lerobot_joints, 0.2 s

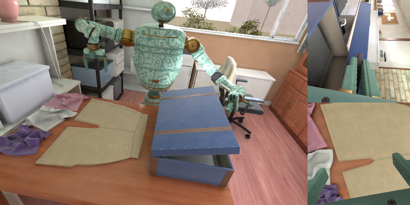R joints 141 72 -130 118 -110 107 -172, 383 -359 333, 0 1 -100, 0 100 1, 110. L joints 11 48 6 86 -77 48 -6, 562 425 252, 84 -52 -14, -1 -28 96, 8. Torso joints 371. Base. Camera 1313 51 709, -85 -3 -52, -9 99 9
{"right_j1.pos": 141.5, "right_j2.pos": 72.0, "right_j3.pos": -129.7, "right_j4.pos": 118.4, "right_j5.pos": -109.7, "right_j6.pos": 106.6, "right_j7.pos": -172.5, "right_grip.pos": 100, "left_j1.pos": 11.1, "left_j2.pos": 47.9, "left_j3.pos": 5.7, "left_j4.pos": 85.6, "left_j5.pos": -76.6, "left_j6.pos": 48.4, "left_j7.pos": -6.5, "left_grip.pos": 7, "t1.pos": 371.0, "forward.pos": 0.0, "left.pos": 0.0, "turn_left.pos": 0.0}

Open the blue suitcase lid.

{"right_j1.pos": 141.5, "right_j2.pos": 72.1, "right_j3.pos": -129.7, "right_j4.pos": 118.2, "right_j5.pos": -109.7, "right_j6.pos": 106.5, "right_j7.pos": -172.8, "right_grip.pos": 100, "left_j1.pos": 11.0, "left_j2.pos": 53.0, "left_j3.pos": 3.2, "left_j4.pos": 92.1, "left_j5.pos": -81.0, "left_j6.pos": 44.1, "left_j7.pos": 3.0, "left_grip.pos": 4, "t1.pos": 371.0, "forward.pos": 0.1, "left.pos": -0.1, "turn_left.pos": 0.0}
